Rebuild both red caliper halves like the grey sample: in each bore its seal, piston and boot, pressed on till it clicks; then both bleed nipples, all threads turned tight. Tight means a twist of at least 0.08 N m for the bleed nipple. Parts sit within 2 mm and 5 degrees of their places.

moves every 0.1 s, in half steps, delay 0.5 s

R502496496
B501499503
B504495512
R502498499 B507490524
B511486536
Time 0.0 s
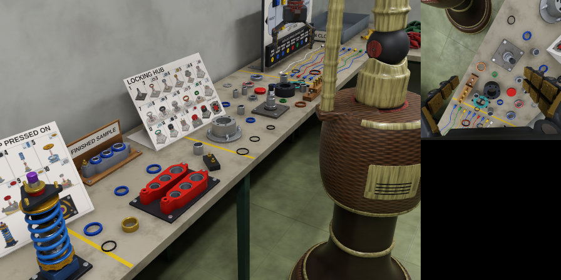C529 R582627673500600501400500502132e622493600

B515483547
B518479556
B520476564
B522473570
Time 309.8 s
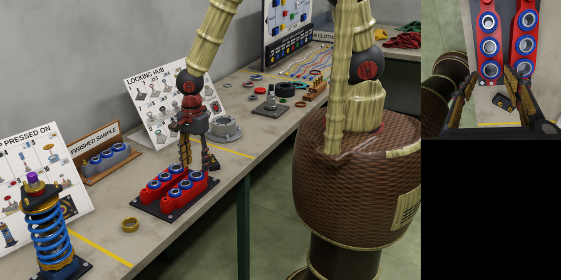C529 R481674529499600500418499558060e539516529

R541490585500468500500
R543498589502466499500
R541508585503468501500
R535522568503472501500
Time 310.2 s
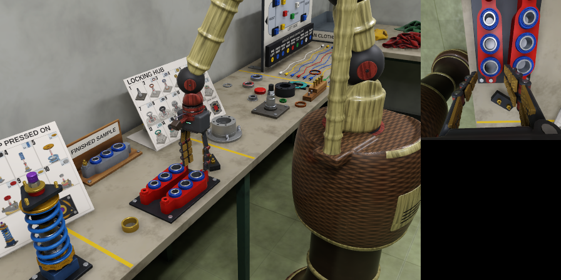C529 R483671533499600500415499552060e542514532

R525530548502478499500
R513526525502486499500
R505516509502492499500
hold
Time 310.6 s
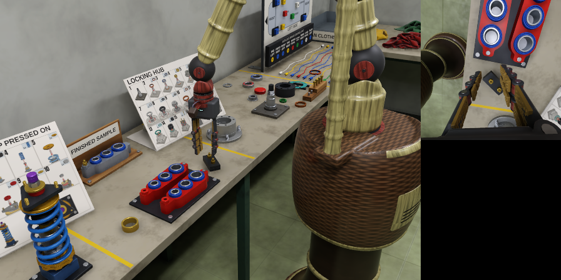C529 R491671552499600499405499530033e546512542

R504498500
hold
hold
R501530502
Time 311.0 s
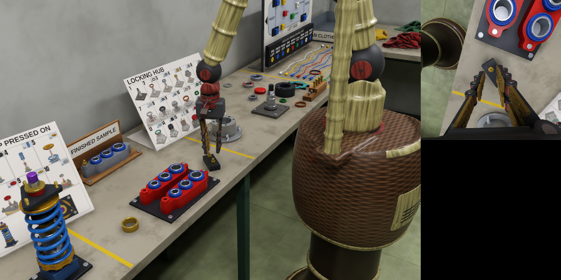C529 R494677559499600499402499519026e544516546

R501560502
R503552501
R501522502
R504504500
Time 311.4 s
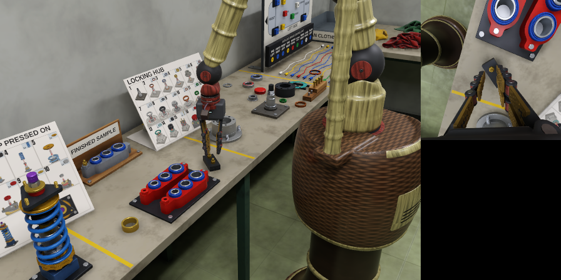C529 R495677559499600500402499518026e544516546

hold
hold
R502496499501498502482
hold
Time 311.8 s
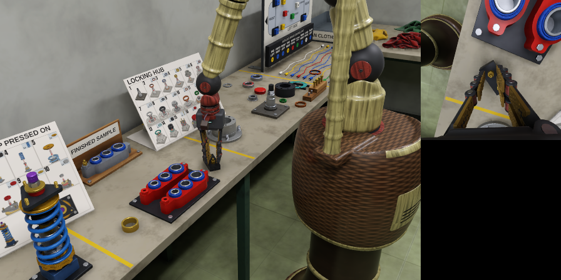C529 R494687560500600500402500518026e538523548

R503496501500500500500
R503496501
hold
hold
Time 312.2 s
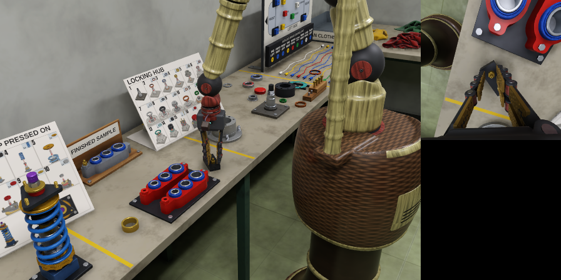C529 R494687559499600500402499518026e538523548

hold
hold
hold
R503496501498500501494
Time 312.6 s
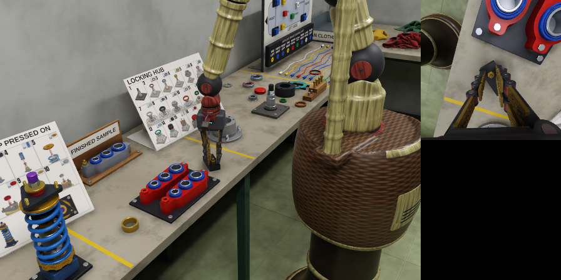C529 R494687560499600500402499518016e538523548

hold
R503486501500500500500
R502472499
R502452499
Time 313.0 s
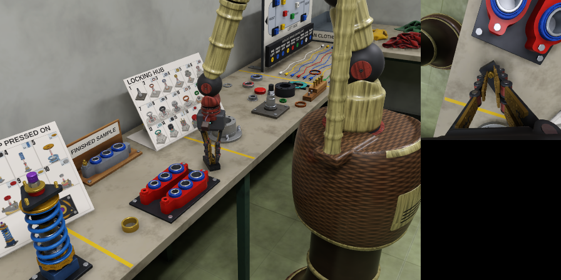C529 R494687560499600500402499518013e538523548

R503444498
R503460501
hold
R500498500
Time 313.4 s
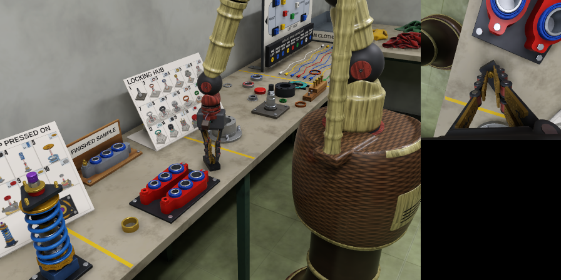C529 R494685560499600500402499518012e539521548

hold
hold
hold
R504496500
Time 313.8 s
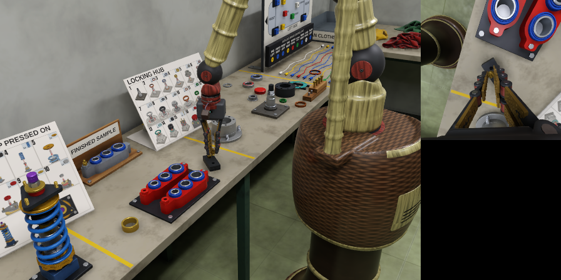C529 R495677560499600500402499518012e544516547

R504496500
hold
hold
R496474493500490500500
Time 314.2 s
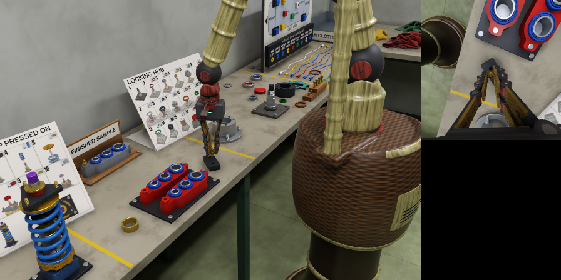C529 R494677559499600500402499518012e544516546

R486454485500480500500
R468450468500472500500
R452462452500468500500
R441476442500466500500
R438490437498466501500
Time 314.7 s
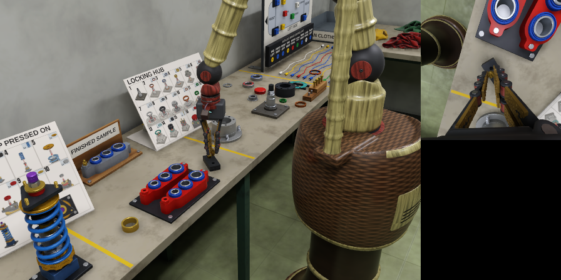C529 R495677559499600500401499517012e545515546

R438496437498466501500
R439496439498466501500
R439496439499466503500
R439496439499466503500
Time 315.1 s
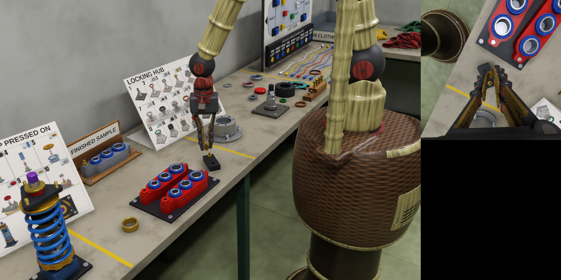C529 R486668551499600500400500495012e544513540

R439496439498466501500
R436496438498466501500
R436498438498464501500
R439498439499464503500
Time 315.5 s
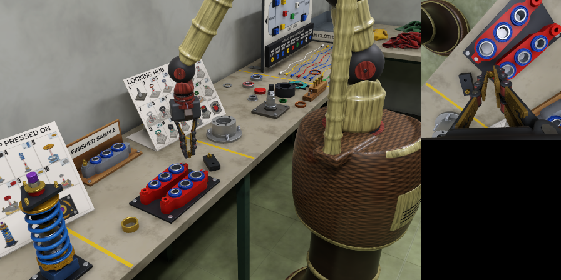C529 R472668538500600500405500470012e537517533

R439500439499466503500
R443506441501468502500
R457516456500474500500
R474520474498474501500
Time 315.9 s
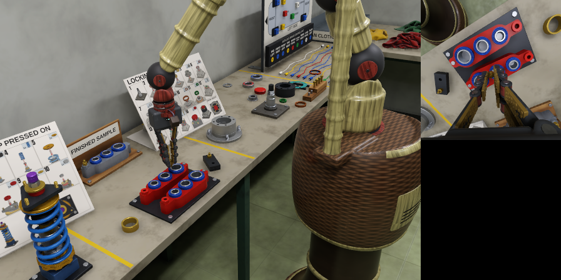C529 R457668524500600500416500446012e529523526

R489512490498444504500
R499500498499410503500
R504494500500396500500
R504496500500392500500
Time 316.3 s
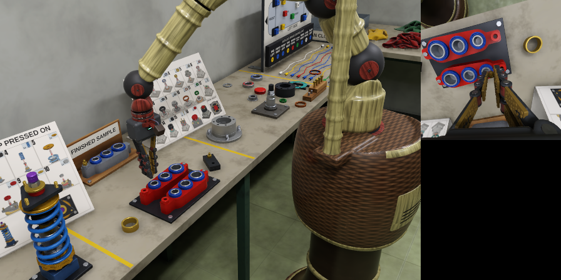C529 R444669511500600501432500426012e522530519

R502498499500392500500
R502498499501392502500
R503496501501392502500
R504494500500392500500
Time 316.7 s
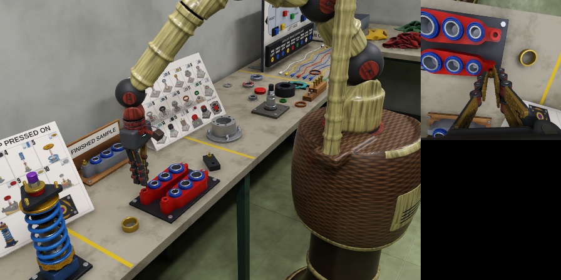C529 R441672509499600500476500403012e520532519

R503494501502392499500
R503496501501392502500
R503498501501392502500
R504496500500392500500
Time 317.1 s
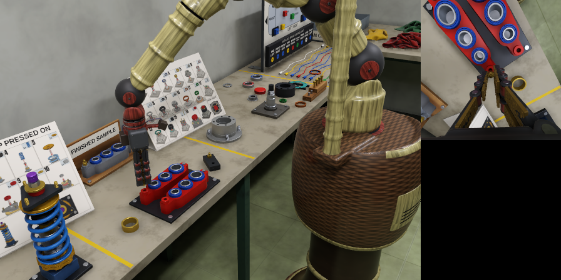C529 R441672509499600500554500416012e521532519

R503496498500390500500
R502496499500390500500
R503496501501392502500
R503496501501392502500
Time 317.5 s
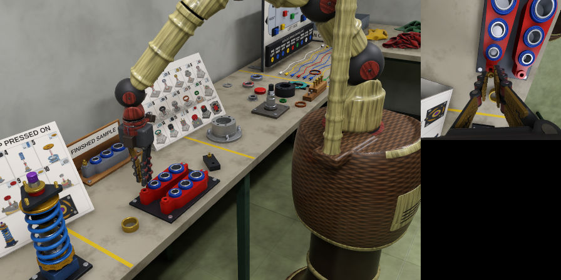C529 R441672509499600500598501481012e521532519

R504496500500392500500
R504496500500400500500
R503500501500436500500
R503502501
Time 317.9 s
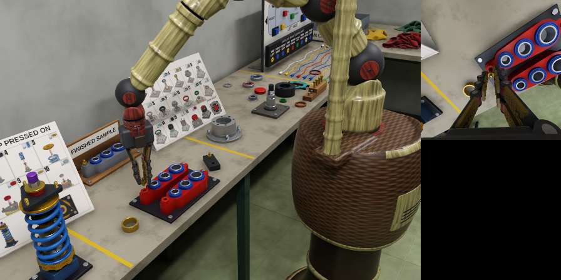C529 R441672509499600500580501559012e521532519

hold
hold
hold
R503506501501500502500
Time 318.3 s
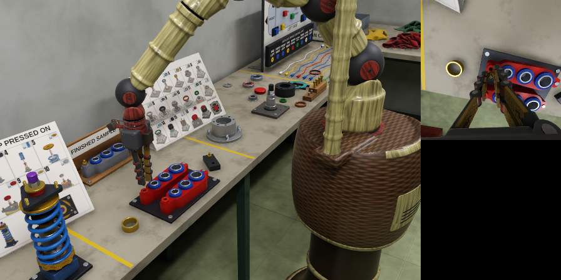C529 R441672509499600500518500598012e520533519

R503516501
R503518501
R502512499
R502506499
R503502501
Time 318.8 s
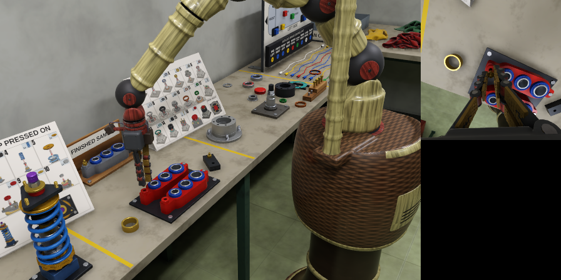C529 R441673509499600500514500599012e520533519

R503500501
hold
hold
R503502501500506500500
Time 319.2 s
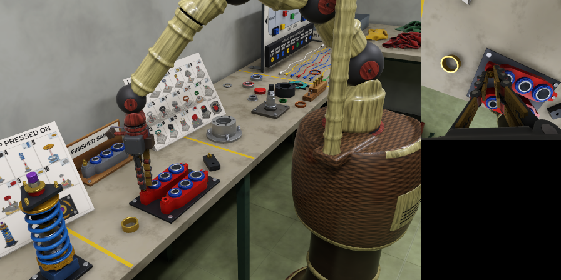C529 R441677509499600500514500599012e519536519

R503502501500542500500
R503502501500580500500
R503502501500598500500
R504502500498604501500
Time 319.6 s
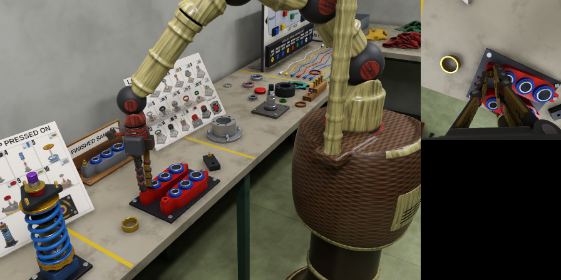C529 R441677509499600500514500599012e518536519

R504502500498604501500
R503502501500604500500
R503500501500604500500
R504500500498604501500
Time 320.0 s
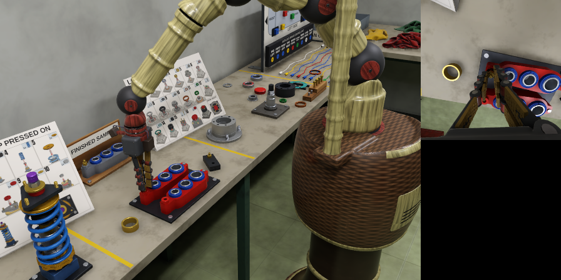C529 R441677509499600500552500586012e518536519

R504500500498604501500
R503500501500604500500
R503500501499602498500
R504500500498602501500
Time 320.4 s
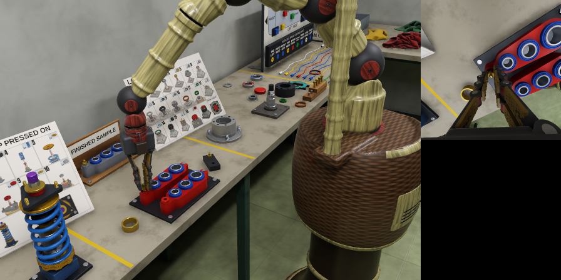C529 R441678509499600500597501525012e518536518

R503500501498604501500
R504500500498604501500
R504500500498604501500
R504500500498604501500
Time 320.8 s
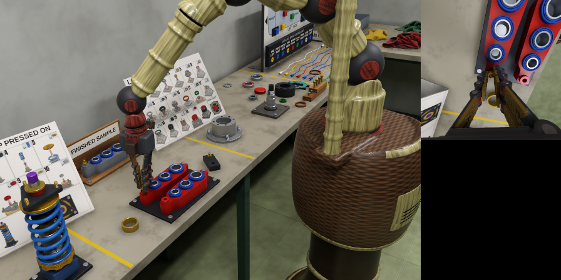C529 R441678509499600501587502451012e518536518

R504500500500604500500
R503500501499604498500
R504500500498602501500
R503500501498602501500
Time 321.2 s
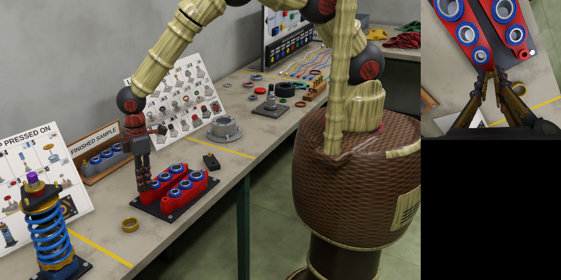C529 R441678509498600500528501404012e519536519

R504500500498604501500
R504500500498604501500
R504500500498604501500
R504500500498604501500
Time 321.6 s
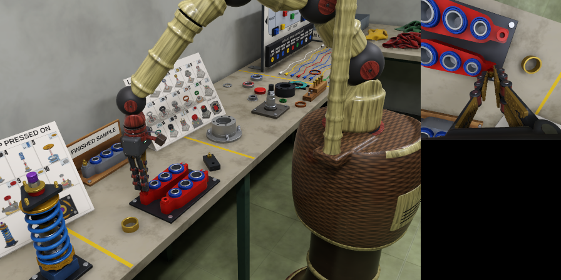C529 R441678509499600500453500412012e518536519

R503500501500604500500
R503500501500604500500
R503500501498604501500
R503500501498604501500
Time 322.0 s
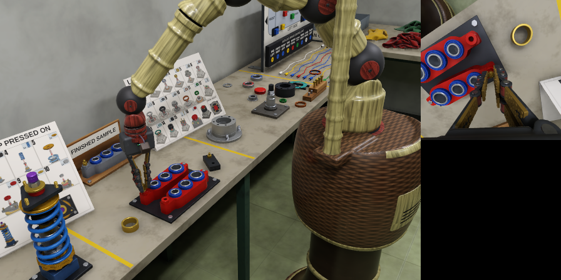C529 R441678509499600500405499469012e519536519

R503500501500604500500
R503500501500596500500
R503500501500560500500
R503500501500522500500
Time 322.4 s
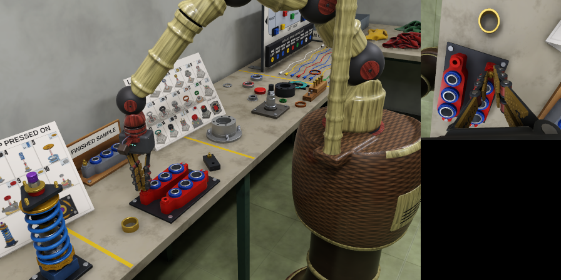C529 R441678509499600500410499544012e518536519

Re488502496
hold
hold
R503500501500500500510
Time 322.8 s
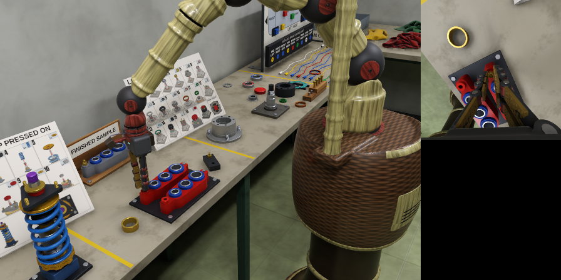C529 R441678509499600500461500592012e518536519

hold
hold
hold
hold
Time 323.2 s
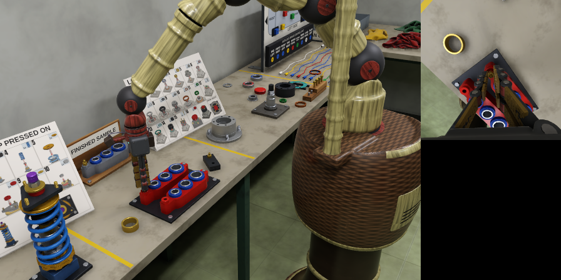C529 R441678509499600500465500594012e518536519

hold
hold
R503498498
R503500498500494500500
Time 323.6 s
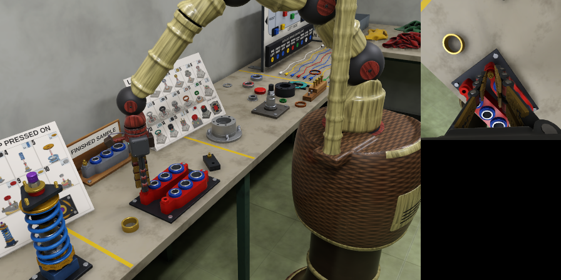C529 R441678509499600500465500594023e518536519

R503500501500456500500
R503498501501414502500
R503496501501396502500
R503494498502394499500
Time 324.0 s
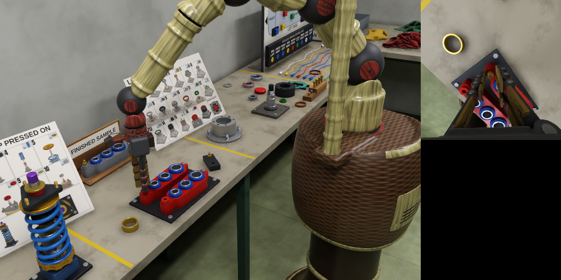C529 R441678509499600500465500594022e518536519

R502496499502394499500
R503498501500394500500
R503496501500394500500
R503494501500392500500
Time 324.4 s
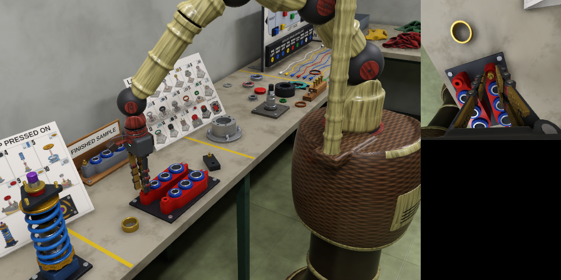C529 R441679509498600500422499563022e518536519

R502496499500392500500
R502496499500394500500
R503496501500394500500
R503496501501394502500
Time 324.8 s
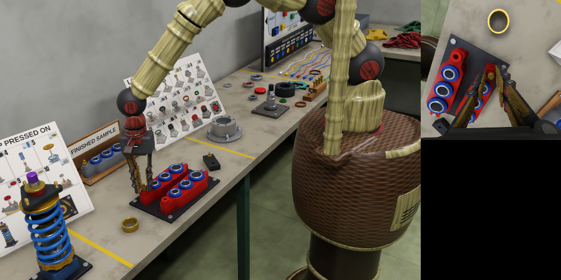C529 R441679509499600500401499488022e518536519

R503496498503394501500
R503496498502392499500
R502496499500392500500
R503498501500394500500
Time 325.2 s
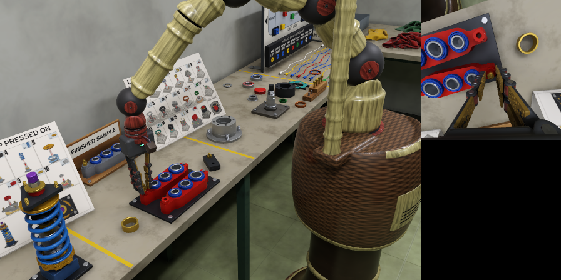C529 R441679509499600500440499420022e518536519

R503496501500394500500
R504496500500392500500
R504496500501392502500
R503496498503394501500
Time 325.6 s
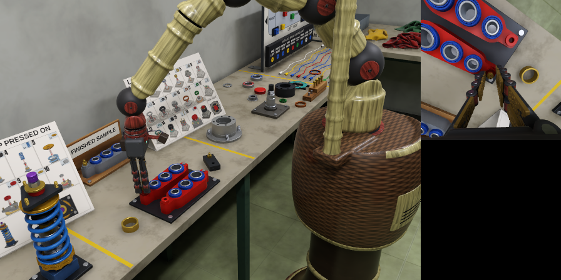C529 R441679509499600500516500401022e518536519

R502494499502394499500
R503496501500394500500
R503496501500394500500
R503496501500392500500
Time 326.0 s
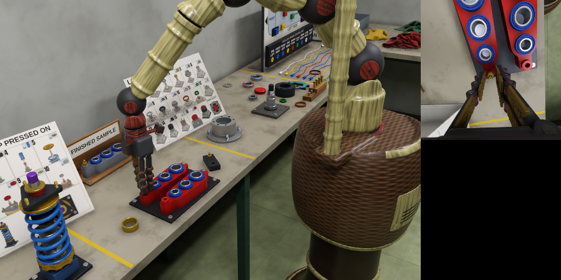C529 R441679509499600500583501444022e518536519

R503496501501392502500
R504496500501400502500
R503496498500438500500
hold
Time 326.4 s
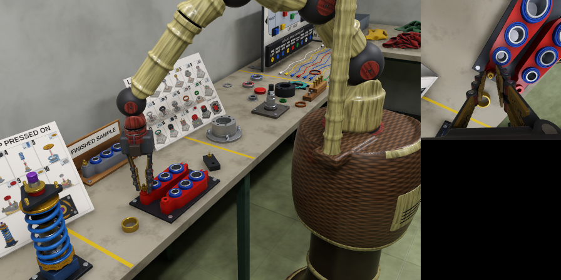C529 R441679509499600500598501520022e518536518

R503496501500498500500
R503496501500500500485
R503496501
hold
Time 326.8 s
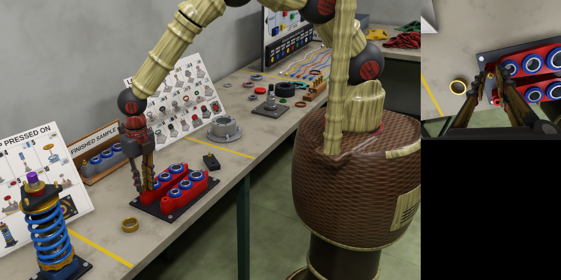C529 R441679509499600500564501577022e518536518

hold
hold
hold
hold
hold
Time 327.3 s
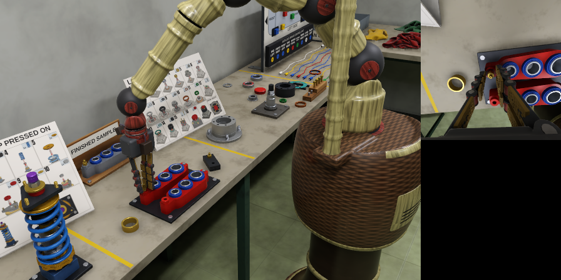C529 R441679509499600500563501577022e518536519

R503496501500500500494
hold
R504496500501508502500
R504496500501544502500
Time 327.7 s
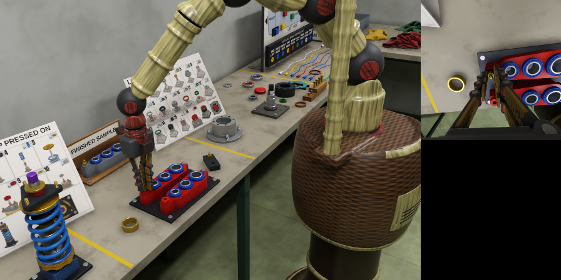C529 R441679509499600500563501577013e518536519

R503496501500584500500
R503496501498604501500
R503496501498606501500
R504496500498606501500
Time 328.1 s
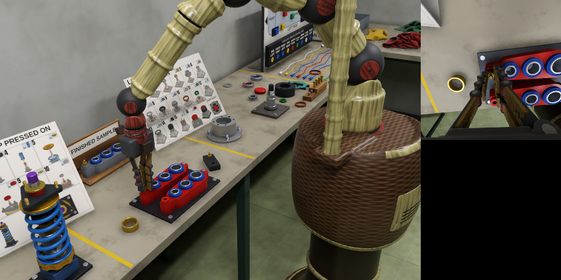C529 R441679509499600500565501576012e518536518

R504496500500608500500
R503496501499608498500
R504496500498606501500
R504496500498606501500
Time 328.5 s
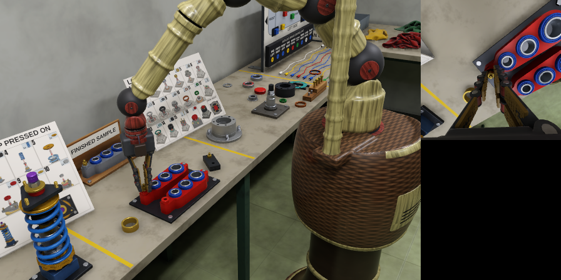C529 R441679509498600500599501516012e518536518

R504496500500608500500
R504496500499608498500
R504496500498606501500
R504494500498606501500
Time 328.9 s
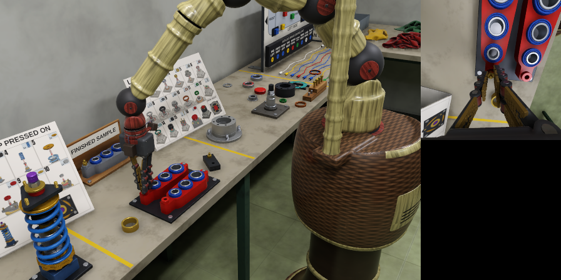C529 R441679509498600500580501439012e518536518

R504494500498606501500
R504494500497608499500
R504494500497608499500
R506494499498606501500
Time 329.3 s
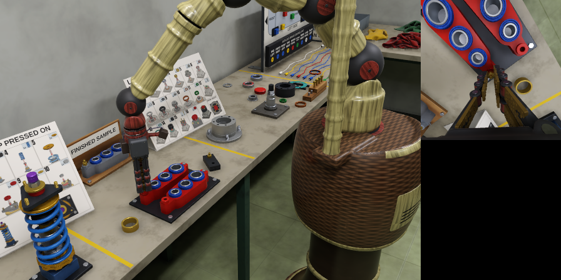C529 R441679509498600501511501401012e518536518

R503494498500606500500
R505494497498608501500
R503494498498608501500
R503494498498606501500
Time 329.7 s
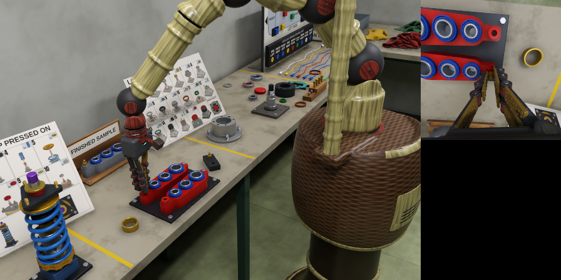C529 R441679509499600500436499423012e518537519

R503494498498606501500
R503494498498606501500
R503494498498608501500
R503494498498608501500
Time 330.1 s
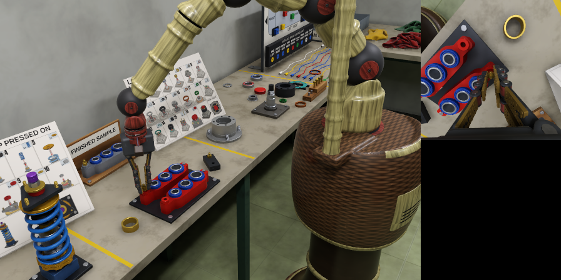C529 R441679509499600501400499493012e518537518

R503494498498600501500
R503494498498562501500
hold
hold
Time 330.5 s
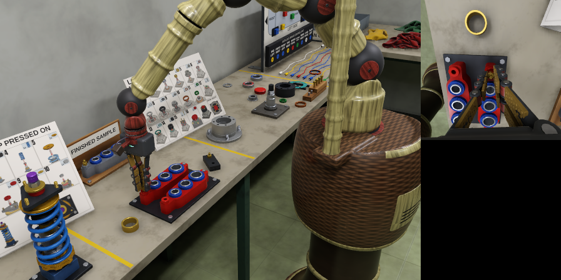C529 R441679509499600501426499567012e518537518

R502494499500500500500
hold
hold
R502494499500500500510
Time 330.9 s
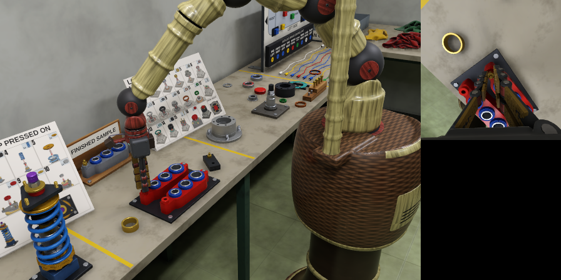C529 R441679509499600500465499594012e518537519

hold
Re490502499
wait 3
R504498500500492500500
R503496501500454500500
